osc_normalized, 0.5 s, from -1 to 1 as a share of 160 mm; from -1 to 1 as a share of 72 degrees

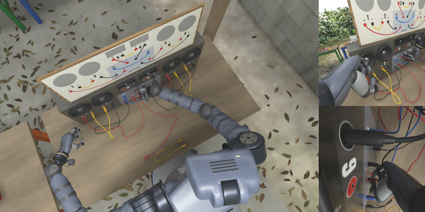R 650 44 146, 56 74 -38, -13 -37 -92, 0, tips 13 41 104, 18 61 110, 7 45 62, -10 43 56, -22 42 51. L 501 418 290, 15 -57 -81, -93 19 -32, 12, tips 17 -28 106, 17 -66 108, 7 -44 74, -10 -40 66, -21 -39 60. Base. Camera 172 118 1355, 25 -13 -96, -47 -88 0

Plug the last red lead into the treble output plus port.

[-0.085, -0.001, 0.005, -0.002, 0.008, 0.013, 1.00, -0.031, -0.230, 0.157, -0.059, 0.238, 0.177, 0.000, -0.013, 0.044, 0.003, -0.009, 0.034, -0.003, -0.008, 0.039, 0.000, 0.000, 0.000, 0.000, 0.000, 0.000, 0.76, 0.000, 0.000, 0.000, 0.000, 0.000, 0.000, 0.000, 0.000, 0.000, 0.000, 0.000, 0.000, 0.000, 0.000, 0.000, 0.003, 0.000, 0.000]
